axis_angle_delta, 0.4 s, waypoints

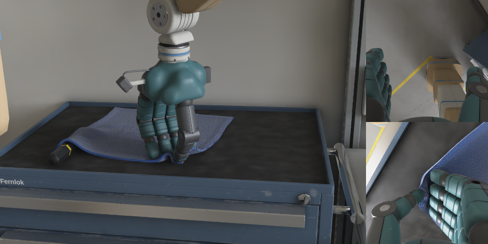R 230 -569 30, 5 -1 -100, 99 -13 5, 11, tips 0 -19 180, 43 17 183, 14 17 183, -14 17 183, -43 17 183. L 653 241 98, 0 0 -100, 0 -100 0, 156, tips 0 97 180, 43 -93 183, 14 -93 183, -14 -93 183, -43 -93 183. Camera -586 -41 407, 79 -53 -32, -56 -82 -3

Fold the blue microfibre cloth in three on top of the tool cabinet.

right position: 0.4 0.0 -0.1; rotation: -0.37 -0.93 0.10 0.1; gripper: 0.0; thumb: 0.0 0.6 0.0; index: 0.0 -0.7 0.0; middle: 0.0 -0.7 0.0; ring: 0.0 -0.7 0.0; little: 0.0 -0.7 0.0
left position: 0.0 0.0 0.0; rotation: -0.69 -0.72 0.06 0.1
